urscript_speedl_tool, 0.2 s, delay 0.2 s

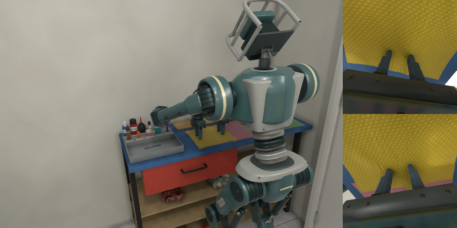R 269 671 1325, 0 100 -1, -32 1 95, 37. L 125 671 1278, 0 100 0, 31 0 -95, 37. Base. Camera 685, -2 37 93, 100 6 0

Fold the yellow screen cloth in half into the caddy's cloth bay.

speedl(in_tool([0.000, 0.000, 0.000, 0.00, 0.00, 0.00]), a=5) # right
rq_move(179) # right
speedl(in_tool([0.000, 0.000, 0.000, 0.00, 0.00, 0.00]), a=5) # left
rq_move(178) # left
set_base([0.000, 0.000, 0.00])
